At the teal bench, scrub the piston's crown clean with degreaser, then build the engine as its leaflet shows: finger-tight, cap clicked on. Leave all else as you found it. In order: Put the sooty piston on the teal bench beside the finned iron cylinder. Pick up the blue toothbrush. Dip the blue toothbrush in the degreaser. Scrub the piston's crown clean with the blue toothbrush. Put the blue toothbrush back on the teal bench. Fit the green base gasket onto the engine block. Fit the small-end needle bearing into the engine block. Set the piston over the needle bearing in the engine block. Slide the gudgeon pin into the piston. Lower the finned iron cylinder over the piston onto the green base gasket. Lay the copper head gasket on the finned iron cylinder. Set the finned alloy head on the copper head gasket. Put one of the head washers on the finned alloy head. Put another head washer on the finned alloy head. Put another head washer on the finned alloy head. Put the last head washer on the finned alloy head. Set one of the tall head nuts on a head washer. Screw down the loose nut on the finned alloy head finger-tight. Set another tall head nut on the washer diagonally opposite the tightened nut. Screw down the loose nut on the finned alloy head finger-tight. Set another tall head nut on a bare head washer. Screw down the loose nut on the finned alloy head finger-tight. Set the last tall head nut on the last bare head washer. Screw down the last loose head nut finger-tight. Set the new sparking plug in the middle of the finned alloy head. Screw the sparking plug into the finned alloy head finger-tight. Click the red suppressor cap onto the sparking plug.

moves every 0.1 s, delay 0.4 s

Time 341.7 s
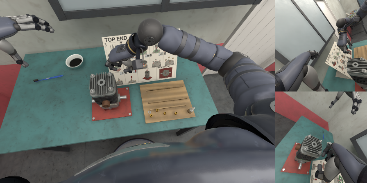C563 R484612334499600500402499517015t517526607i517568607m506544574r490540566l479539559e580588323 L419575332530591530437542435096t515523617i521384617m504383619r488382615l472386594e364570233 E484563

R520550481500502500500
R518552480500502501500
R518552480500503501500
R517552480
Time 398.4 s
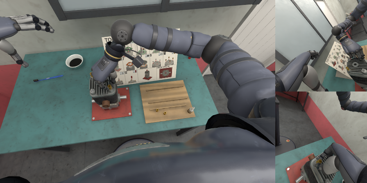C563 R469615319501600500421500438002t515534624i516557626m507545566r490541559l479540554e564579332 L419575332530591530437542435096t515523617i521384617m504383619r488382615l472386594e364570233 E484563

R500500500t501498500i500502500
Rt501496500i500503500
Rt500495500i499504500
Rt499497500i499505499m500500502r500500502l500500502
Rt499500500r500498503
Rm500498505r500498503
Ri500501500r500499503l500500502
R501500500m499500505
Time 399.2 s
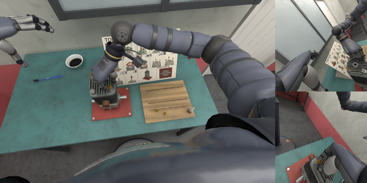C563 R469615319501600500421500438008t516530624i515561626m507545566r490541559l479540554e564579332 L419575332530591530437542435096t515523617i521384617m504383619r488382615l472386594e364570233 E484563

R506498502i500499500m499500502r500500502l500500502
R510497504501500501500m500500502r500500502
R507498506m500500502
R501499507l501499501
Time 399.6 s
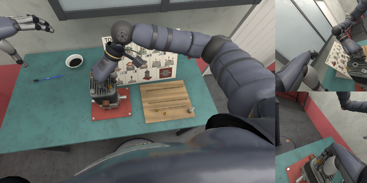C563 R469615319501600500421500438009t515529624i515565625m507543571r490539563l478540556e564579332 L419575332530591530437542435096t515523617i521384617m504383619r488382615l472386594e364570233 E484563

R499500509
R500500510i500493499l500499501
R501500510i501492499
R500500506i501491498
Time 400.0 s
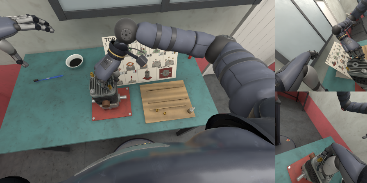C563 R472614320500600500421500438011t515529624i515568626m506543574r490540565l478540558e566579332 L419575332530591530437542435096t515523617i521384617m504383619r488382615l472386594e364570234 E484563

R490500492i501492498
R481500479
R487500480
R498500490i499503501
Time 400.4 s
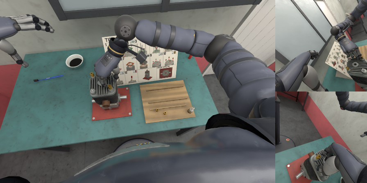C563 R471614323500600500421500439011t515529624i515567626m506543575r491540566l479539559e566578332 L419576332530591530437542435096t515523617i521384617m504383619r488382615l472386594e364570233 E484563

R505500493t502504499i499504501
R506500492t504505499
R504500490t506506499
R500500490t505507499i500501500
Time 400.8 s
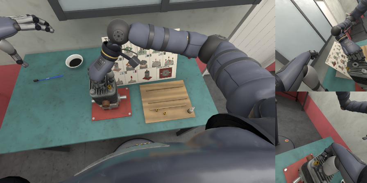C563 R466614318500600501421501438010t513526625i516560624m506543575r491540566l478539560e561579333 L419576332530591530437542435096t515523617i521384617m504383619r488382615l472386594e364570233 E484563

R498500490t504509499
R500500494t502510498
R510500508
R520500521t499500500
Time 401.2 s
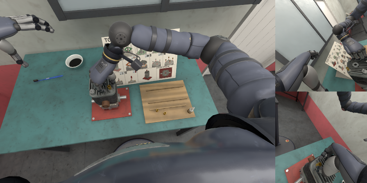C563 R468615316500600501421500439013t513525625i515563625m506543575r491540566l478539560e562580332 L419575332529591530437542435096t515523617i521384617m504383619r488382615l472386594e364570233 E484563

R514500519t498497501
R502500510t498496501
R495500507
R494501509t499498500i500495499
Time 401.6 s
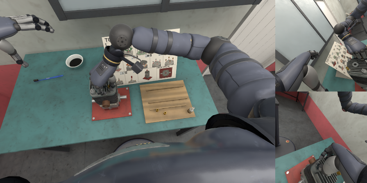C563 R470615315500600501421500438004t518534623i515563625m506543575r491540566l478539560e565580332 L419576332530591530437542435096t515523617i521384617m504383619r488382615l472386594e365570234 E484563

R496501511i499494499
R500500511i499493499
R502500509i500492498
R500500505i501491498
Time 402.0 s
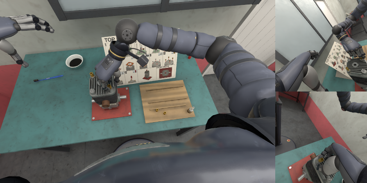C563 R472615320500600500421500438010t516531624i516568626m506543575r491540566l478539560e566579332 L419575332529591530437542435096t515523617i521384617m504383619r488382615l472386594e364570234 E484563

R490500492e490498503
R481500479i500495499e483499503
R486500481
R498500490i499502500
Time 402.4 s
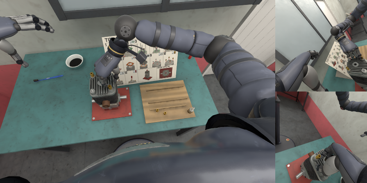C563 R471615323500600500421500439010t515530624i515567626m506543575r491540566l478539560e566579332 L419576332530591530437542435096t515523617i521384617m504383619r488382615l472386594e364570233 E484563

R505500493t501503500i499504501
R506500492t502505500i499504501
R504500490t505505500
R501500489t506507499
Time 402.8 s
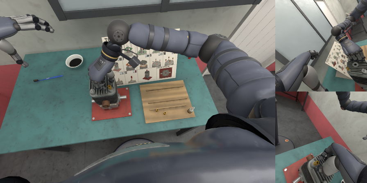C563 R466615318500600501421501439009t514527625i516559624m506543575r491540566l478539560e561579333 L419576332530591530437542435096t515523617i521384617m504383619r488382615l472386594e364570233 E484563

R499500490t506509498
R500500493t504511498i500501500
R510500507t501509498
R520500521t499502499
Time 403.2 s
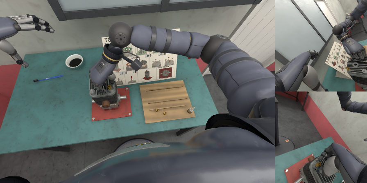C563 R468615316500600501421500439014t511524625i515563625m506543575r491540566l478539560e562579332 L419576332529591530437542435096t515523617i521384617m504383619r488382615l472386594e364570233 E484563

R514500519t498497500
R502500510t498496501
R495500508t498497501
R494501510i500495499
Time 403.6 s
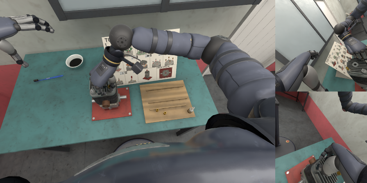C563 R470615315500600501421500438005t518533624i515563625m506543575r491540566l478539560e565580332 L419576332530591530437542435096t515523617i521384617m504383619r488382615l472386594e365570234 E484563

R497501510
R500500510i500493498
R502500509i500492498
R500500505i500491498
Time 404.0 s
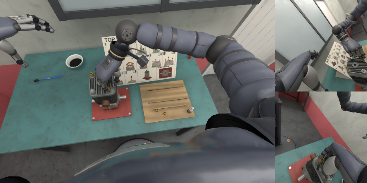C563 R472615320500600500421500438010t516530624i515568626m506543575r491540566l478539560e566579333 L419575332529591530437542435096t515523617i521384617m504383619r488382615l472386594e364570234 E484563

R490500492i501492499
R481500479
R486500480i500498500
R498500490i499503500
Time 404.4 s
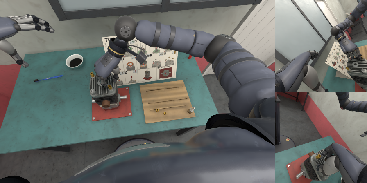C563 R471615323500600500421500438010t515530624i515567625m506543575r491540566l478539560e566579332 L419576332530591530437542435096t515523617i521384617m504383619r488382615l472386594e364570233 E484563

R505500493i499504501
R506500492i499504501
R504500490t505505500
R501500489t507506499
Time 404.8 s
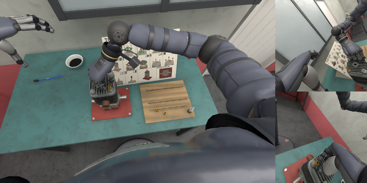C563 R466615318500600501421501439009t514527625i516559625m506543575r491540566l478539560e561579333 L419576332530591530437542435096t515523617i521384617m504383619r488382615l472386594e364570233 E484563

R499500490t507509499i500501500
R500500493t505511498
R510500507t502509498
R520500521t499502499
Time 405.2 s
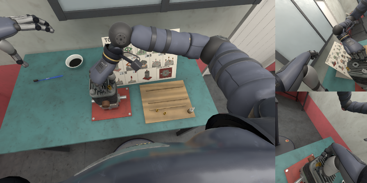C563 R468615316500600501421500439014t511524625i515563626m506543575r491540566l478539560e562580332 L419576332529591530437542435096t515523617i521384617m504383619r488382615l472386594e364570233 E484563

R515500519t497497501
R502500510
R495501507t498497501
R494501509i500494499
